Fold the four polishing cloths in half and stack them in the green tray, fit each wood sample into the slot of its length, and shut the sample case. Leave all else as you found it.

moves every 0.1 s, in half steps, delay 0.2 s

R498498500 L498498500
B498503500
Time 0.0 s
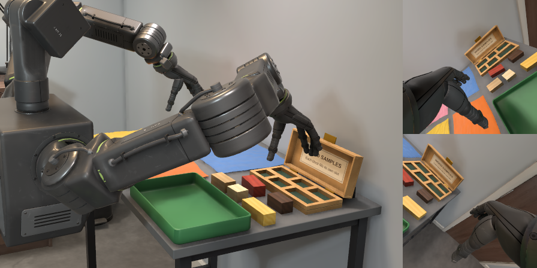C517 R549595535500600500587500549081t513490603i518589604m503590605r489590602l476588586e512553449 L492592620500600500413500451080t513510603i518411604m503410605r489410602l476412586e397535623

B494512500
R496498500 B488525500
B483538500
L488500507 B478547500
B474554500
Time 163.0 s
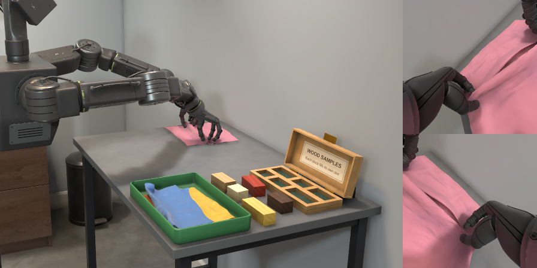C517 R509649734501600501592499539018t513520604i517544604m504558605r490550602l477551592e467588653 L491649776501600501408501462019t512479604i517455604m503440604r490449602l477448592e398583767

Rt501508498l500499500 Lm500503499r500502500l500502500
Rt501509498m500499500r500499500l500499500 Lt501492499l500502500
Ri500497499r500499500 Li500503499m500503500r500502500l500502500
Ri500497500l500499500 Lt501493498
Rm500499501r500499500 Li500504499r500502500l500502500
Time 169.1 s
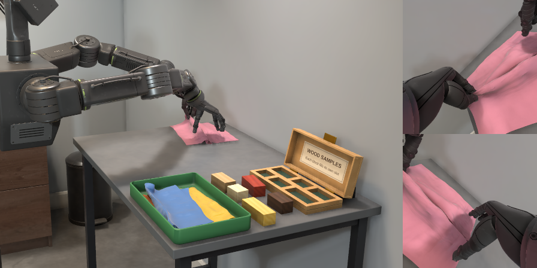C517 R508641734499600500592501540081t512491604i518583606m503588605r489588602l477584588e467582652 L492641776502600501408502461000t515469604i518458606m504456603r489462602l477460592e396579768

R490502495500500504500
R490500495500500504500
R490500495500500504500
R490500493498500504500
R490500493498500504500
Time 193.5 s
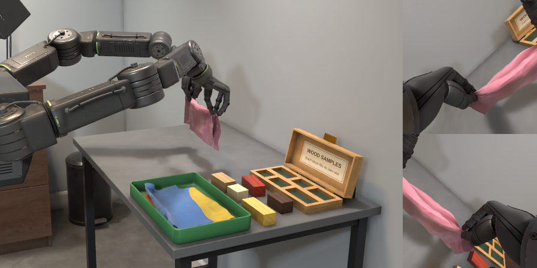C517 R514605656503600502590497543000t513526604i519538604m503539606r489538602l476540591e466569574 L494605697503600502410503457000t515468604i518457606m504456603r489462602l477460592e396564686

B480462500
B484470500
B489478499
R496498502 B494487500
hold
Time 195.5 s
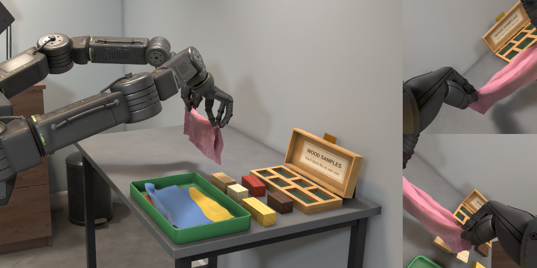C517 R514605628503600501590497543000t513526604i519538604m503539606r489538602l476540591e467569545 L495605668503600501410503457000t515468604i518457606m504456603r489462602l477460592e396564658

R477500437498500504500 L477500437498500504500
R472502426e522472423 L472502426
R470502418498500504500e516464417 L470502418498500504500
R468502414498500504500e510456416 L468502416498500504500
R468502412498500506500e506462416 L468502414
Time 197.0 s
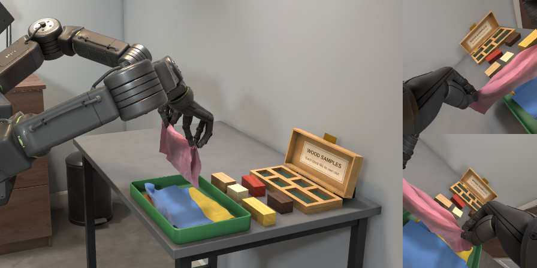C517 R499607587497600499590503543000t513526604i519538604m503539606r489538602l476540591e471555502 L480607628497600499410497457000t515468604i518457606m504456603r489462602l477460592e393553655

R468502416498500504500 L466502416498500504500
R468504416498498504500e476498425 L468504416498500504500t503467481e520480467
R468504418498498504500e472496426 L468504418498500506500m500505498e520478465
R470502424498500504500 L470502424e516470459
R471502432496500504500 L473502433498500504500e512466459
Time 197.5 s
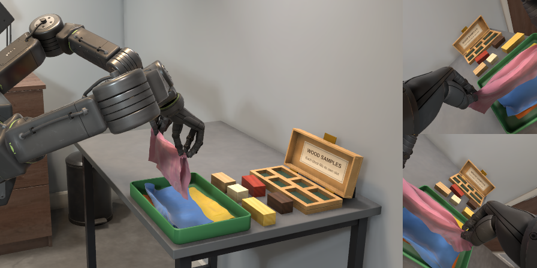C517 R493608571495600498590506543000t513526604i519538604m503539606r489538602l476540591e469557486 L474608612495600498410494457000t515468604i518457606m504456603r489462602l477460592e396550650

R479502449 L479502447e508472464
R484502463498500504500 L484502463e507482474
R489500479 L489500479
R493498490 L493500490
hold
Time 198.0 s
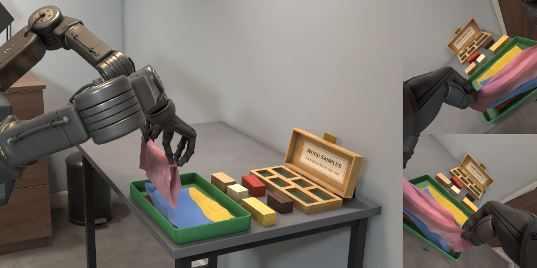C517 R489609559493600497590508543000t513526604i519538604m503539606r489538602l476540591e464558474 L469609599493600497410492457000t515468604i518457606m504456603r489462602l477460592e398544643

hold
hold
hold
hold
L498498504
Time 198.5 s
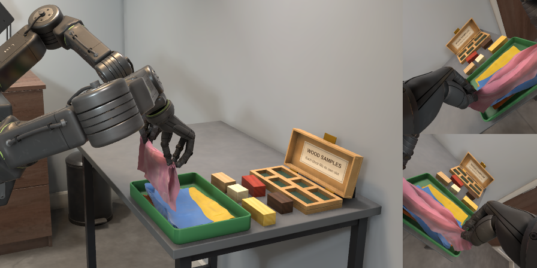C517 R488609558492600497590509543000t513526604i519538604m503539606r489538602l476540591e464558473 L469609598492600497410492457000t515468604i518457606m504456603r489462602l477460592e398544642

R496498504 L496498504
hold
hold
hold
hold
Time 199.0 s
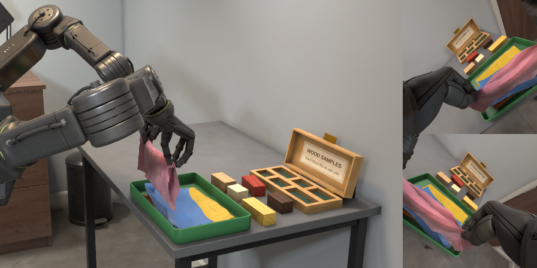C517 R488609558492600496590509543000t513526604i519538604m503539606r489538602l476540591e464558473 L469609598492600497410492457000t515468604i518457606m504456603r489462602l477460592e398544642

hold
R498502500 L498502500
R498508498 L500508500498500502500
R500514498498500502500 L500514500
R502520498 L502520498498500504500
R502526498498500504500 L502528498498500504500
R504532496498500504500 L504532496498500504500
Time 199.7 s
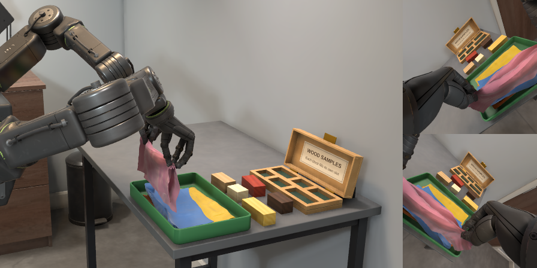C517 R488609558492600496590509543000t513526604i519538604m503539606r489538602l476540591e464559473 L469609598492600496410491457000t515468604i518457606m504456603r489462602l477460592e398544642

R504536496498500504500 L506534498498500504500
R508536498498500504500 L508536498496500506500
R512532501496500506500 L510534503496500506500
R516530505496500506500 L514530505496500508500
R520526509496500508500 L520526509496500508500
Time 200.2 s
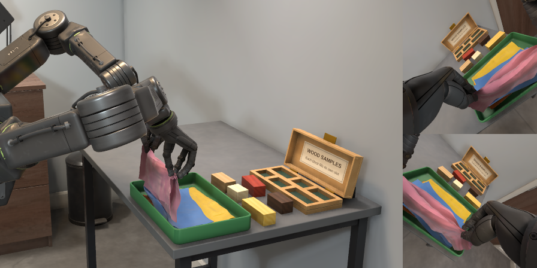C517 R489616557489599495589512543000t513526604i519538604m503539606r489538602l476540591e465561474 L470616598489599495411488457000t515468604i518457606m504456603r489462602l477460592e402548642

R523524511496500508500 L523524513496500508500e520522495
R527522513496500508500 L527522515496500508500
R527520513496500508500 L529522516496500506500
R527520515 L527522515498500506500
R527520515498500504500 L527522515498500504500
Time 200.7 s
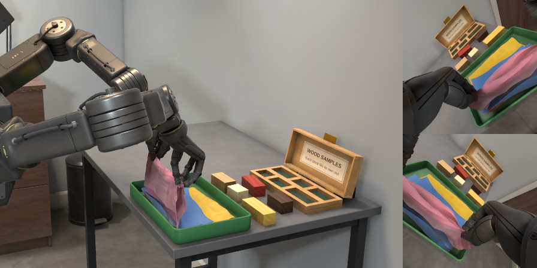C517 R493621558484598492589518543000t513526604i519538604m503539606r489538602l476540591e468562477 L474621599483598492411481457000t515468604i518457606m504456603r489462602l477460592e405552642

R527522515e513504529 L525522515
R525524515500500502500e511502529 L525524515498500502500
R525524513500500502500 L525524515498500502500
R525524513500500504500 L525526513498500504500
R525524513 L525526513
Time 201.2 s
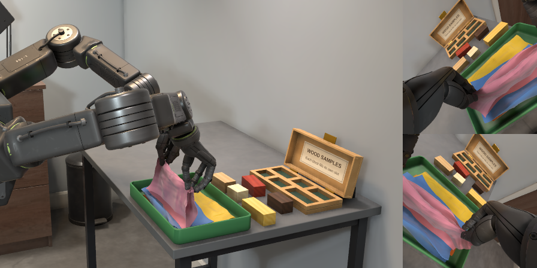C517 R499626561481598490588522542000t513526604i519538604m503539606r489538602l476540591e470563482 L480625602480598490412478458000t515468604i519457606m504456603r489462602l477460592e409557641

R523526513498500502500 L523526511
R521528513498500502500 L521528513500500502500
R521528511 L519528513
R521530511 L519530511
R519530511 L519530511
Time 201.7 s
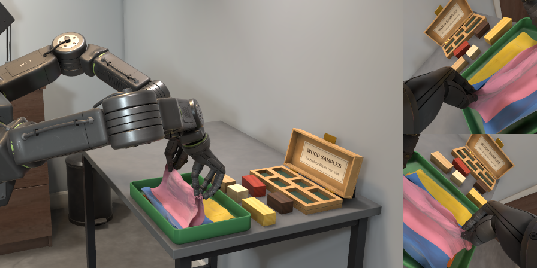C517 R504631564478597489587524542000t513526604i519538604m503539606r489538602l476540591e472565487 L485631604478597489413475458000t515468604i519457606m504456603r489462602l477460592e412562640

R517528511500500500500 L518528509498500500500
R516524509 L516524509
R510518509 L510520507e512514491
R508512504500500500500 L508514506500500500500e510510491
R502506502
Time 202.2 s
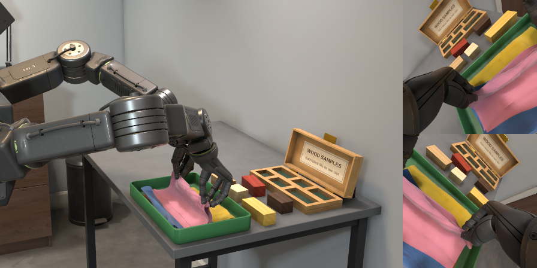C517 R508636565478597489587525542000t513526604i519538604m503539606r489538602l476540591e474568491 L488636606477597489413475458000t515468604i519457606m504456603r489462602l477460592e415567639

hold
hold
R498500502
hold
hold
R498498500
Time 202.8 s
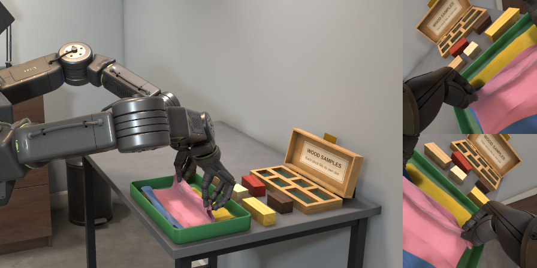C517 R509638566477597489587525542000t513526604i519538604m503539606r489538602l476540591e475569492 L490638607477597489413474458000t515468604i519457606m504456603r489462602l477460592e416568638

hold
Rr500501500 Lt503468482i496523487
Rt501515495i498496498m501499498r500505501l499505501 Lt501476489i498515493m499501499r500495501l499496500
Rt500504499i499508501m500509500r500511501l499512501 Lt499495498i499499499m499493501r499489501l498488501
Rt499497500i500516502m500516500r499519501l500517500 Lt498509501i500488500m499488502r500486500l499484500
Rt500495501i500518502m500514500r500513500 Lt499513501i501486500m500488502r500486499
Rt500494501i499516500m501511500r501507499 Lt499514501i501487499m500492501
Ri499508499r501504499l501505500 Lt500507500i500494499m500497500r500494500l501495500
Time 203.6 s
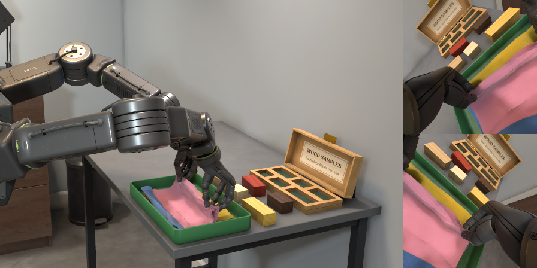C517 R510638566477597489587525542005t513527604i518543606m503546606r489548603l476550592e475569492 L490638607477597489413474458002t513467603i517453606m503450604r489453603l476450593e416568638

Rt500499500i500502499 Lt500502500i500499500
Rm500501500 Lt500499500
hold
L498500500i500501500
R498500502
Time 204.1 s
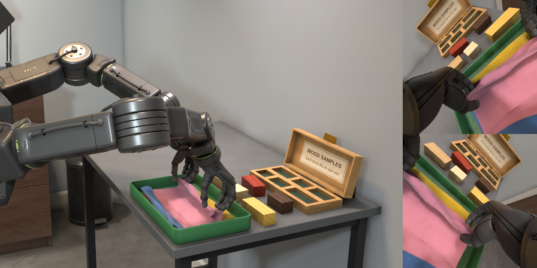C517 R510638566477597489587525542023t513522605i518557605m504557606r490558602l477559592e475569492 L490638607477597489413474458023t513479604i518442606m503443605r489443602l477441592e416568638

R498502502500500502500 L498502500
L498502502
R500502502 L498502502500500502500
R500502502 L498502502
R500502502498502500500
L498502500
R498500500
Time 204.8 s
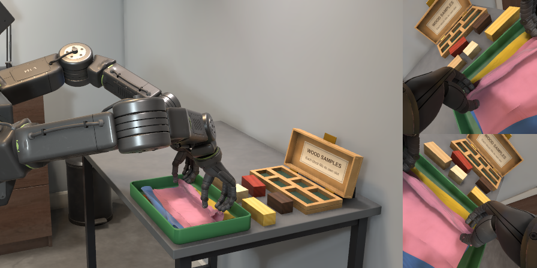C517 R510639566476597489587526542023t513522605i518557605m504557606r490558602l477559592e475569492 L490639607476596489413474458023t513478604i518443606m503443605r489443602l477441592e416568638

R498500500500500500500
hold
hold
L498498502
hold
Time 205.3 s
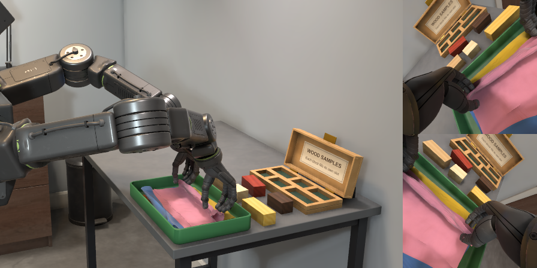C517 R510640566476596489587527541023t513522605i518557605m504557606r490558602l477559592e475569493 L490640607476596489413473458023t513478604i518443606m503443605r489443602l477441592e416569638

hold
R500498502 L500498502500500498500
R504496504500500498500 L504498504
R508496506502500496500 L510496507500500496500
R514494509 L516496509502500496500
R519494513502500494500 L519494511502500494500
R523492515502500494500 L523494513502500494500
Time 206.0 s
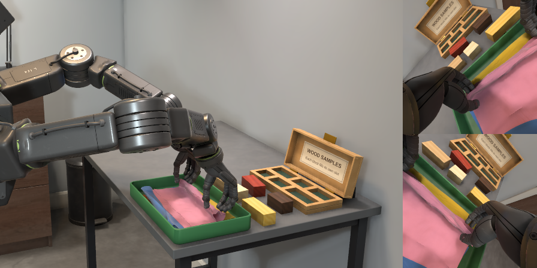C517 R511639567477597489587526541023t513522605i518557605m504557606r490558602l477559592e475569493 L491639608477597489413474458023t513478604i518443606m503443605r489443602l477441592e416569638

R523492515502500492500 L523492513502500492500
R523488513504500492500 L523488513504500492500
R518484509505500490500 L519484511505500490500
R512480507505500490500 L514480507505500490500
R508476504505500488500 L508478504505500488500
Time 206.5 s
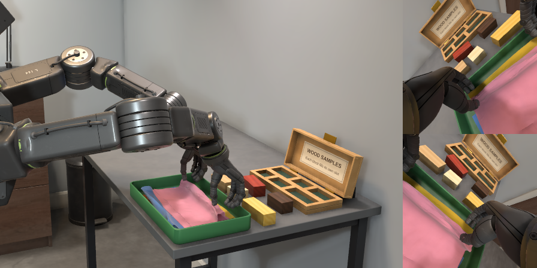C517 R516638570481598491588521542023t513522605i518557605m504557606r490558602l477559592e476570495 L496638610481598491412479458023t513478604i518443606m503443605r489443602l477441592e417570637

R504474504507500488500 L504476504505500488500
R504474504507500488500 L504474504507500488500
R504474504507500488500 L502474504507500488500
R502474504505500488500 L502474504507500488500
R502474502505500488500 L502474502505500488500
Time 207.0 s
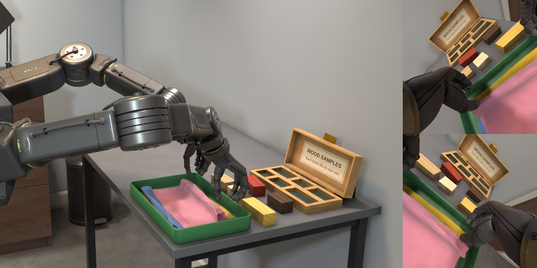C517 R518634570488599494589513543023t513522605i518557605m504557606r490558602l477559592e475568494 L499634611488599494411487457023t513478604i518443606m503443605r489443602l477441592e417568636

R502472502505500488500 L502472502505500488500e494494506
R502472502507500488500 L502472502505500488500e494496508
R502474502505500488500 L502476502505500488500e496500508
R502478502505500490500 L502478504505500490500
R500484502502500492500 L502484502504500492500
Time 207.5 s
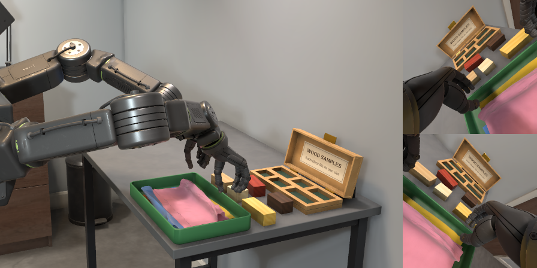C517 R519629571496600498590505543023t513522605i518557605m504557606r490558602l477559592e474567492 L500629611496600498410495457023t513478604i518443606m503443605r489443602l477441592e415565637

R500488502502500494500 L500486502
L498492500502500496500
hold
hold
L498498502
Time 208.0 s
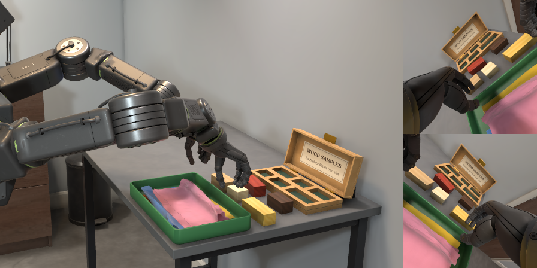C517 R520627571500600500590500543023t513522605i518557605m504557606r490558602l477559592e474566491 L501627612500600500410500457023t513478604i518443606m503443605r489443602l477441592e414564638

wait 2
R490498501t500495500i500505500m500505500r500505500l500505500 L492498504t500506500i500495500m500495500r500494500l500494500
R482498501t500489500i500511500m500510500r500510500l500511500 L486496507t500511500i500489500m500489500r500490500l500488500
R468498502500498500500t500484500i500516500m500515500r500512500l500515500e496490498 L475494515t500512500i500488500m500488500r500489500l500490500
R454498504m500512500r500512500l500510500 L467492522r500492500l500493499
R440500505 L457490528l500497499
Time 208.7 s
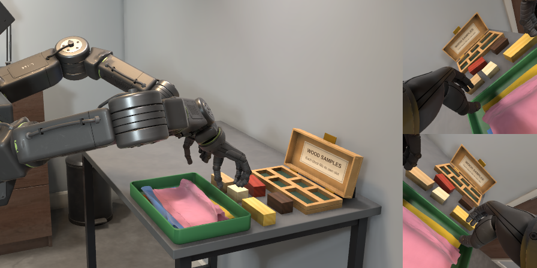C517 R519627571500600500590500543036t513515605i518564605m504564606r490564602l477567592e474566491 L500626612500600500410500457036t513485604i518436606m503436605r489436602l477433592e414564639

R428500504500498500500l500502499 L448488533
R422500506500496500500 L444486535
R418500506 L442486537e454480542
R418502506500496500500 L442486537e452480540
R418502506 L442486539e452484540
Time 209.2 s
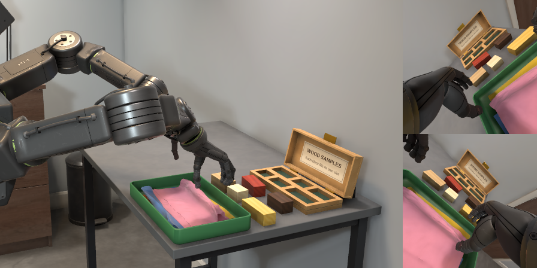C517 R509627572500600500590500544056t513505605i518573605m504573606r490574602l477574592e473564489 L493625617501600500410501457048t512491604i518430606m503430605r489430602l477428591e408561645

R418500506 L442488539e450486539
R418500506500496502500 L442486539
R418500506 L442488537
R418502504500496502500 L440486537
R418502504 L440486537
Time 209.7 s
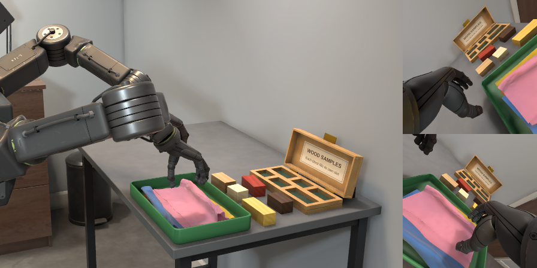C517 R492627574501600500589499546056t513505605i518574605m504573606r490574602l477573592e472562489 L481622626501600500410501457048t512491604i518430606m503430605r489430602l477428591e398558653

R420502504500496500500 L442488537
R426500504e499484524 L446488533
R434500505 L452490530
R448500503 L463492522
R462500502 L473492517
